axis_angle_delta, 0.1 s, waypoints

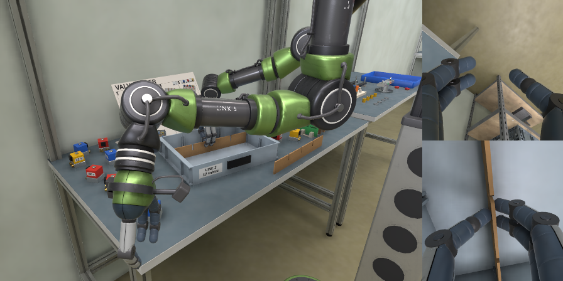R 579 37 49, -15 2 -99, -97 21 15, 2, tips 0 -10 145, 12 9 147, -12 9 147. L 172 567 151, 0 0 -100, -64 76 0, 40, tips 0 29 145, 12 -28 146, -12 -28 146. Base. Camera -169 730 512, 66 -63 -41, -69 -72 1

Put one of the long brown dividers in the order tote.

right position: -0.3 -0.2 2.4; gripper: 0.8; thumb: 0.0 -0.4 0.0; index: 0.0 0.4 0.0; middle: 0.0 0.4 0.0
left position: 0.0 -0.1 0.0; rotation: 1.00 0.07 -0.02 0.1; gripper: 4.0; thumb: 0.0 0.0 0.0; index: 0.0 0.0 0.0; middle: 0.0 0.0 0.0
base: 0.0 0.0 0.0
